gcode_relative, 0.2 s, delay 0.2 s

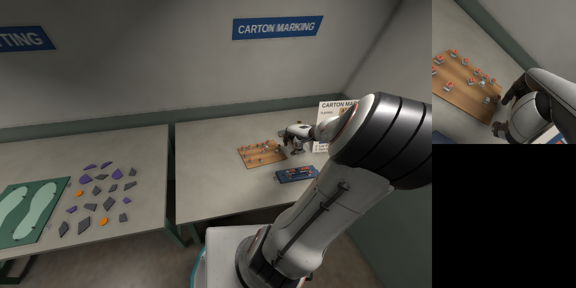R 545 -274 100, 4 -10 -99, 98 18 2, 26, tips 21 33 176, 22 100 178, 9 62 103, -14 57 93, -30 56 84. Base. Camera 20 151 729, 67 -3 -74, -5 -100 0

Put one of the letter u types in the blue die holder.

G91 G1 X40.0 Y23.0 Z-10.3 A1.7 B0.9 C3.3 S26.6
M100 (little) -0.1 -0.1 1.0
